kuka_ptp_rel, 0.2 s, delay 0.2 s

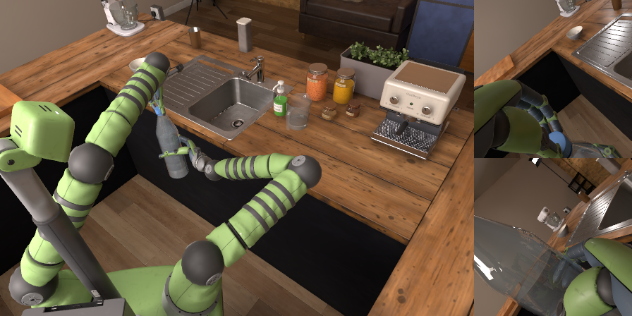R joints -122 -57 -118 128 -38 -29 42, 623 -83 183, 22 97 -7, 98 -22 1, 70, tips 8 7 148, 21 92 144, 5 92 145. L joints -73 58 -65 58 1 76 59, 629 -108 373, 0 0 -100, -82 -57 0, 30, tips 13 -22 147, 24 -68 144, 6 -68 144. Torso joints 502. Camera -459 -363 1110, 73 0 -69, -8 -99 -8

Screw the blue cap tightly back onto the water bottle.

R: PTP_REL {A1 0.04, A2 -0.03, A3 0.02, A4 -0.03, A5 -0.06, A6 0.05, A7 0.05}
R: GRIP(55.4)
L: PTP_REL {A1 7.92, A2 -7.52, A3 12.20, A4 2.84, A5 2.53, A6 -6.01, A7 -22.56}
L: GRIP(15.5)
